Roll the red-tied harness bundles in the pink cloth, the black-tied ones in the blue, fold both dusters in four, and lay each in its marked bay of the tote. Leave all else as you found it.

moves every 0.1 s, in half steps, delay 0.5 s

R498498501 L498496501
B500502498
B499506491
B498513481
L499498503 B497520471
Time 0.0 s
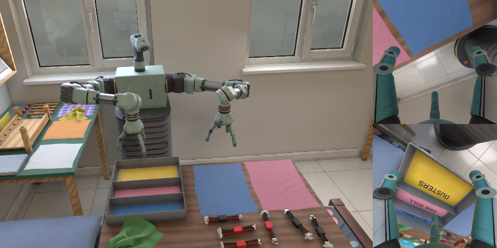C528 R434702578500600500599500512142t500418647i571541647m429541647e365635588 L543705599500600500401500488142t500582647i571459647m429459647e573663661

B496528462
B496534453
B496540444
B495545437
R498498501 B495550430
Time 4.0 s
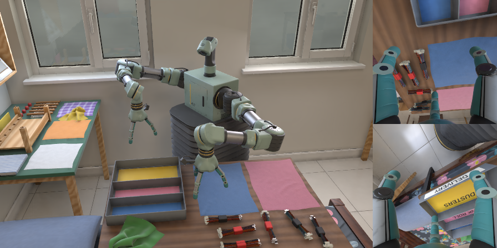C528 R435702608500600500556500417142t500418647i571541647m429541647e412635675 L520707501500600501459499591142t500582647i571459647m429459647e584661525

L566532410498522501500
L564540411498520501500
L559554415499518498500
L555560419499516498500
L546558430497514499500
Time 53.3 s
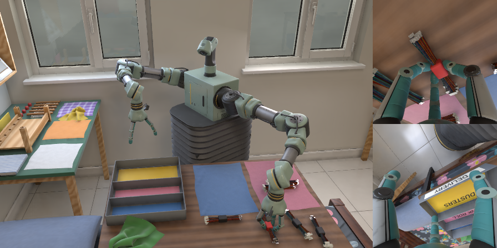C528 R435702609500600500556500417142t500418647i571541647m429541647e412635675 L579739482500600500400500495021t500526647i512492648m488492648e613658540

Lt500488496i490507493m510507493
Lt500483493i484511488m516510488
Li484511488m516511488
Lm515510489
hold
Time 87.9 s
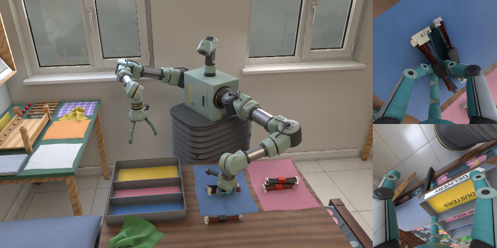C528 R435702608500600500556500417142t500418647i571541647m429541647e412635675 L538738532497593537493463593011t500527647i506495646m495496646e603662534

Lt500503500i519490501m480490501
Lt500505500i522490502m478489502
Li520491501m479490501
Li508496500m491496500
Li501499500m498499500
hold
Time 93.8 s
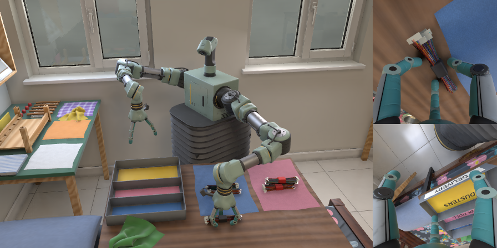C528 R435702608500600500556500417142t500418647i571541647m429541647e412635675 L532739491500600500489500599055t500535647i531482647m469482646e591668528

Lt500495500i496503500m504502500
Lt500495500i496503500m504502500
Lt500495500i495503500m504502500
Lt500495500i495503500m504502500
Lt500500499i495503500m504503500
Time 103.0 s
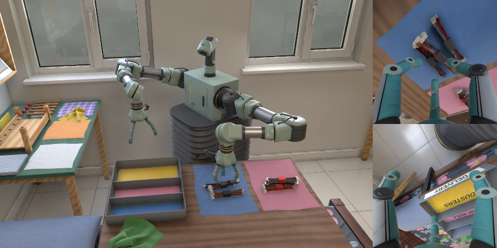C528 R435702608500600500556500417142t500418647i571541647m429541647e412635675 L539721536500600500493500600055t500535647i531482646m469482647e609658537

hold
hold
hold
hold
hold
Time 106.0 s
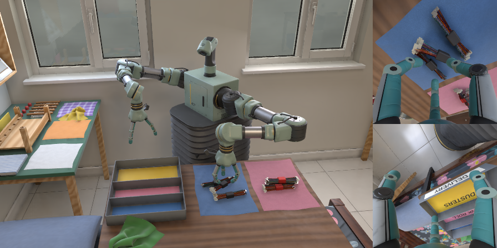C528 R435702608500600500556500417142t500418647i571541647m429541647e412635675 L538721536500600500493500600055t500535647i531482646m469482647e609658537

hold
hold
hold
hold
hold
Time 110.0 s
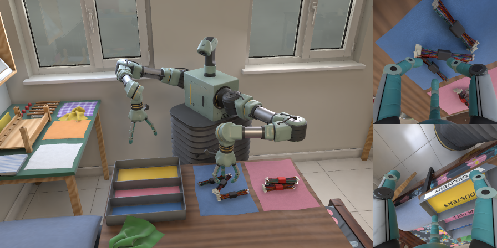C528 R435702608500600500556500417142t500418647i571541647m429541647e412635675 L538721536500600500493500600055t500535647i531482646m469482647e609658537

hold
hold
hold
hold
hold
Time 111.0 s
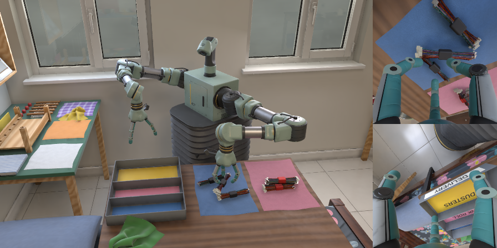C528 R435702608500600500556500417142t500418647i571541647m429541647e412635675 L538721536500600500493500600055t500535647i531482646m469482647e609658537

hold
hold
hold
hold
hold
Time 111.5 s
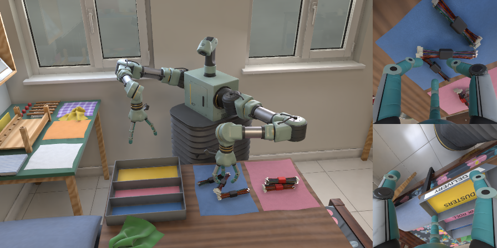C528 R435702608500600500556500417142t500418647i571541647m429541647e412635675 L538721536500600500493500600055t500535647i531482646m469482647e609658537

hold
hold
hold
hold
hold
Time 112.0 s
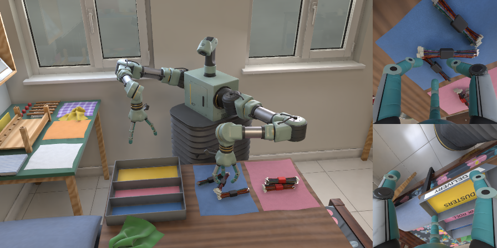C528 R435702608500600500556500417142t500418647i571541647m429541647e412635675 L538721536500600500493500600055t500535647i531482646m469482647e609658537

hold
hold
hold
hold
hold
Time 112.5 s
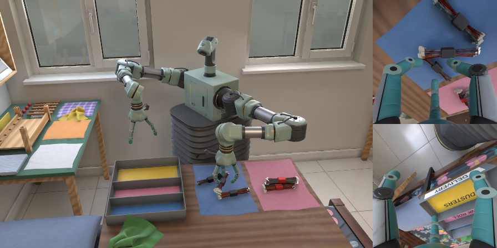C528 R435702608500600500556500417142t500418647i571541647m429541647e412635675 L538721536500600500493500600055t500535647i531482646m469482647e609658537

hold
hold
hold
hold
hold
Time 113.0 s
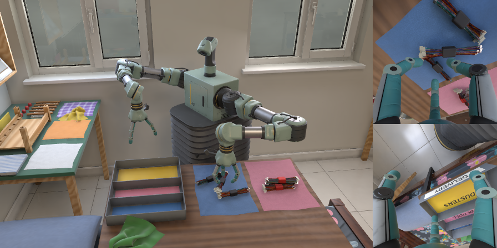C528 R435702608500600500556500417142t500418647i571541647m429541647e412635675 L538721536500600500493500600055t500535647i531482646m469482647e609658537

hold
hold
hold
hold
hold
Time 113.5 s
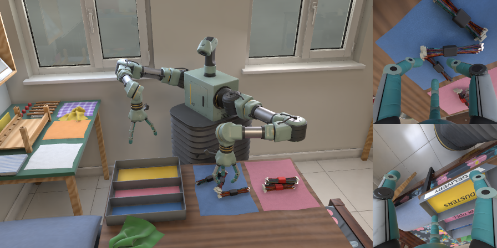C528 R435702608500600500556500417142t500418647i571541647m429541647e412635675 L538721536500600500493500600055t500535647i531482646m469482647e609658537

hold
hold
hold
hold
hold
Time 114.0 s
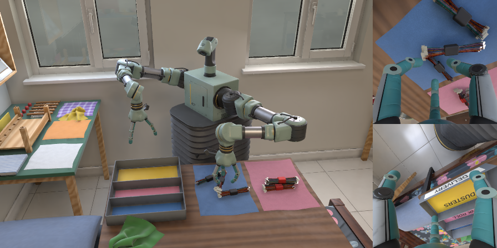C528 R435702608500600500556500417142t500418647i571541647m429541647e412635675 L538721536500600500493500600055t500535647i531482646m469482647e609658537

hold
hold
hold
hold
hold
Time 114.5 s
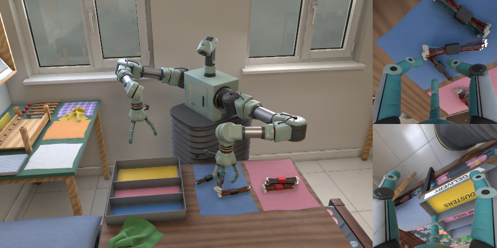C528 R435702608500600500556500417142t500418647i571541647m429541647e412635675 L538721536500600500493500600055t500535647i531482646m469482647e609658537

hold
hold
hold
hold
hold
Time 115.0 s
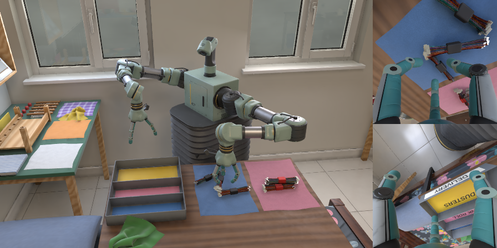C528 R435702608500600500556500417142t500418647i571541647m429541647e412635675 L538721536500600500493500600055t500535647i531482646m469482647e609658537

hold
hold
hold
hold
hold
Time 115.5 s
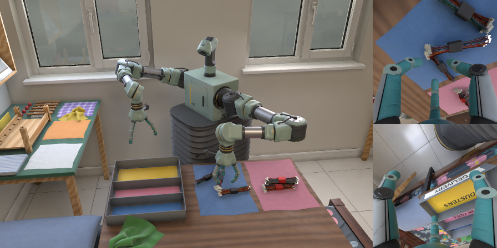C528 R435702608500600500556500417142t500418647i571541647m429541647e412635675 L538721536500600500493500600055t500535647i531482646m469482647e609658537

hold
hold
hold
hold
hold
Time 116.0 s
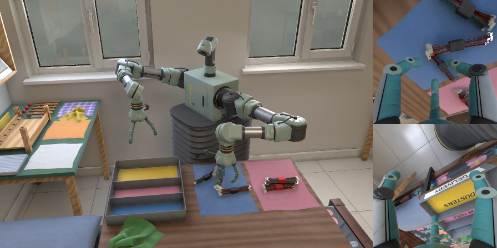C528 R435702608500600500556500417142t500418647i571541647m429541647e412635675 L538721536500600500493500600055t500535647i531482646m469482647e609658537

hold
hold
hold
hold
hold
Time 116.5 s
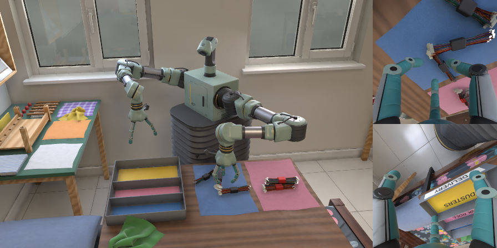C528 R435702608500600500556500417142t500418647i571541647m429541647e412635675 L538721536500600500493500600055t500535647i531482646m469482647e609658537

hold
hold
hold
hold
hold
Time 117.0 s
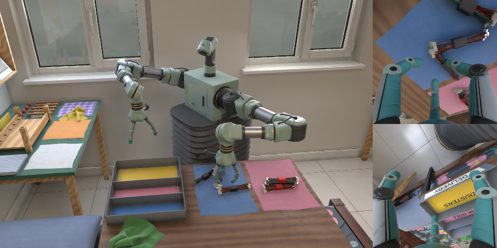C528 R435702608500600500556500417142t500418647i571541647m429541647e412635675 L538721536500600500493500600055t500535647i531482646m469482647e609658537

hold
hold
hold
hold
hold
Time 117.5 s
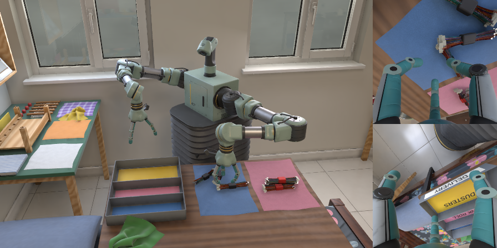C528 R435702608500600500556500417142t500418647i571541647m429541647e412635675 L538721536500600500493500600055t500535647i531482646m469482647e609658537

hold
hold
hold
hold
hold
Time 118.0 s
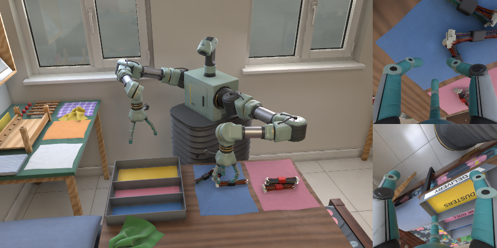C528 R435702608500600500556500417142t500418647i571541647m429541647e412635675 L538721536500600500493500600055t500535647i531482646m469482647e609658537

hold
hold
hold
hold
hold
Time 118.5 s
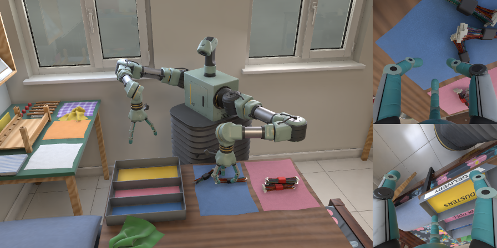C528 R435702608500600500556500417142t500418647i571541647m429541647e412635675 L538721536500600500493500600055t500535647i531482646m469482647e609658537

hold
hold
hold
hold
hold
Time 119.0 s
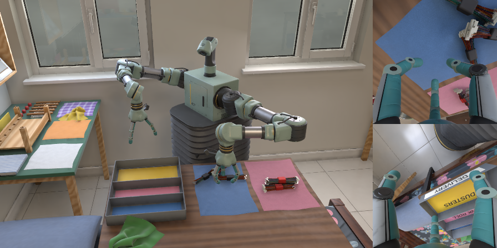C528 R435702608500600500556500417142t500418647i571541647m429541647e412635675 L538721536500600500493500600055t500535647i531482646m469482647e609658537

hold
hold
hold
hold
hold
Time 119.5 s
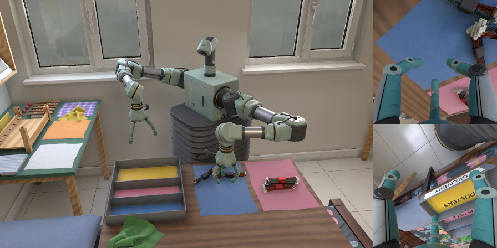C528 R435702608500600500556500417142t500418647i571541647m429541647e412635675 L538721536500600500493500600055t500535647i531482646m469482647e609658537

hold
hold
hold
hold
hold
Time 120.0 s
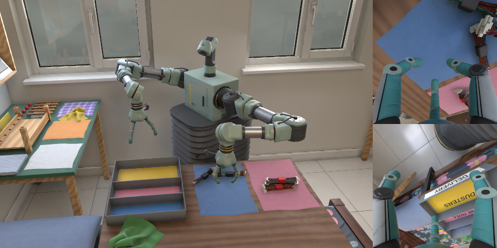C528 R435702608500600500556500417142t500418647i571541647m429541647e412635675 L538721536500600500493500600055t500535647i531482646m469482647e609658537

hold
hold
hold
hold
hold
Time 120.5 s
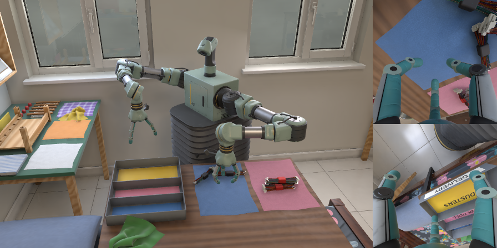C528 R435702608500600500556500417142t500418647i571541647m429541647e412635675 L538721536500600500493500600055t500535647i531482646m469482647e609658537

hold
hold
hold
hold
hold
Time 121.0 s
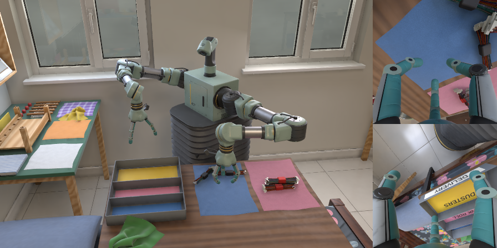C528 R435702608500600500556500417142t500418647i571541647m429541647e412635675 L538721536500600500493500600055t500535647i531482646m469482647e609658537

hold
hold
hold
hold
hold
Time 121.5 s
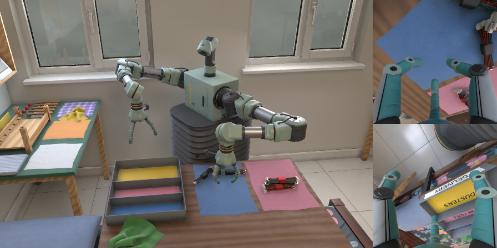C528 R435702608500600500556500417142t500418647i571541647m429541647e412635675 L538721536500600500493500600055t500535647i531482646m469482647e609658537

hold
hold
hold
hold
hold
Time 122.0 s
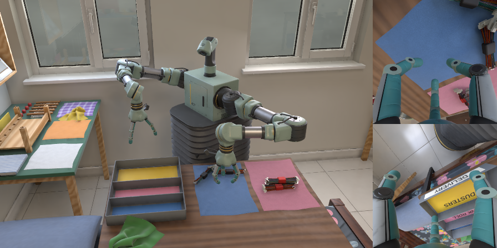C528 R435702608500600500556500417142t500418647i571541647m429541647e412635675 L538721536500600500493500600055t500535647i531482646m469482647e609658537

hold
hold
hold
hold
hold
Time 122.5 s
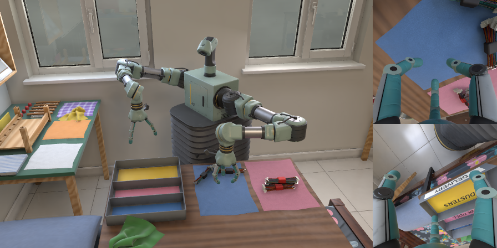C528 R435702608500600500556500417142t500418647i571541647m429541647e412635675 L538721536500600500493500600055t500535647i531482646m469482647e609658537

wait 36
B495494506
B487483518
B478471531
B474466536
B477469532
B486481519
B495494510
B500501511
B501502521
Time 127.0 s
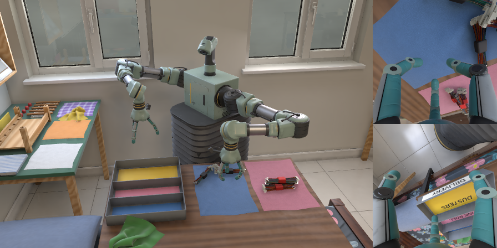C528 R441702615500600500562500422142t500418647i571541647m429541647e412635679 L550720551500600499485500599055t500535647i531482646m469482647e618658554

B500501532
B499501542
B498501551
B498502560
B498502568
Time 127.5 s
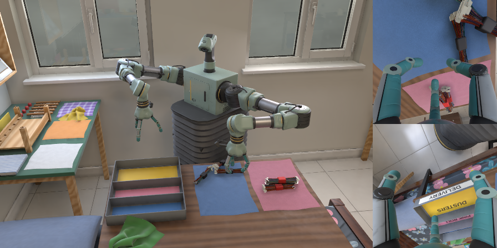C528 R443703612500600501566500425142t500418647i571541647m429541647e413635676 L555721554500600500480500598055t500535647i531482646m469482647e625659565

B498502575
B498502580
B498502584
B497502587
B497502589
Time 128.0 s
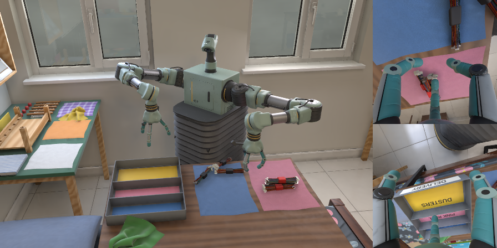C528 R458702598500600500579500438142t500418647i571541647m429541647e416635654 L579720561500600500463500593055t500535647i531482646m469482647e645658584

B497503589
B498503588
B498502585
B498502581
B498502576
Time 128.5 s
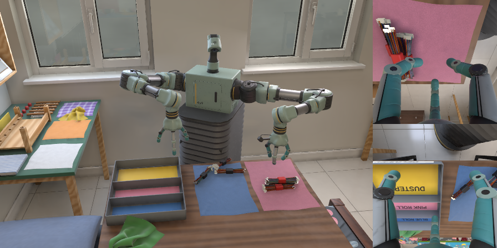C528 R490702578500600500594500466142t500418647i571541647m429541647e430635622 L616721581500600500435500576055t500535647i531482646m469482647e670658619

B498502570
B498501562
B498502554
B499501545
B499501535
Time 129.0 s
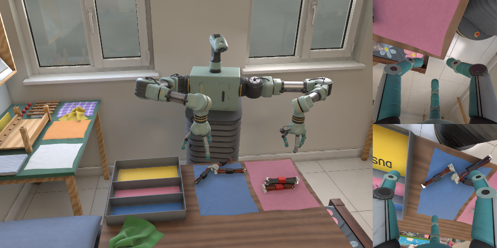C528 R518702570500600500600500491142t500418647i571541647m429541647e453635594 L640721604500600500418500557055t500535647i531482646m469482647e683658660

B500500524
B500501513
hold
hold
hold
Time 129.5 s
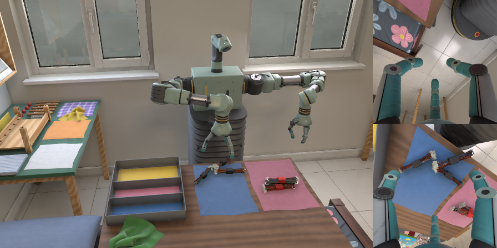C528 R540702569500600500600500510142t500418647i571541647m429541647e470635581 L653721625500600500409500541055t500535647i531482646m469482647e685658687

hold
R499498506500492500500t500508500i493496500m507496500
R497500509500482500500t500512500i490494500m510494500
R497504514500468500500t500511500i490494500m510494500
R496506519500458500500t500509499i491495499m509495499
R495508522500450500500t500506500i491495500m509495500
R496508524500448500500t500505500i491495500m509495500
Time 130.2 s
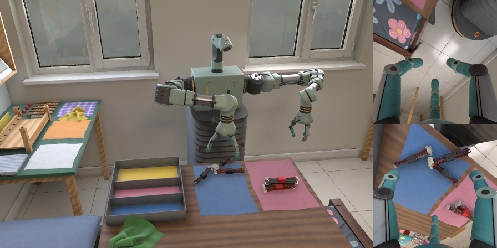C528 R542702569500600500599500512142t500420647i569540647m431540647e473635579 L654721627500600500408500540055t500535647i531482646m469482647e685658690

R496510524500446500500t500505500i490494500m510494500
R496510524500446500500t500507500i490494500m510494500
R495512522499444498500t500508500i490494500m510494500
R495512522499444498500t500508500i490494500m510494500
R495512522500444500500t500508500i490494500m510494500
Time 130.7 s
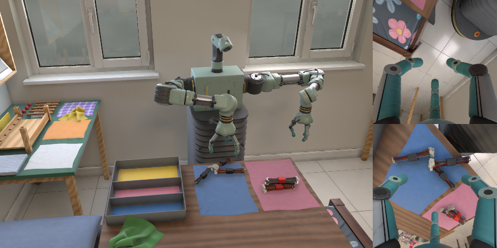C528 R542703572500600500594500534112t500434647i555532647m445532647e472635580 L654721627500600500408500540055t500535647i531482646m469482647e685658690

R496512524500446500500t500508500i496498500m504498500
R497512521500446500500t500509500i495498500m505498500
R497514521500446500500t500511500i497498500m503498500
R497514521500444500500t500502500i496497499m504497499
R497516521500444500500t500510498i485491496m515491496
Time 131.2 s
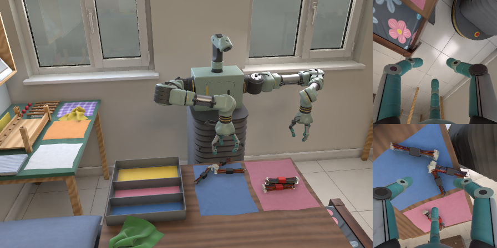C528 R541706576500600500573500568080t500446647i539522647m461522647e472635580 L654721627500600500408500540055t500535647i531482646m469482647e685658690

R497516521500444500500t500502500i499499500m501499500
R497516521499446503500t500511498i490495498m510495498
R499516520499446506500t500500501i507504502m493504502
R500516522497446507500
R500518519498446508500t500497501
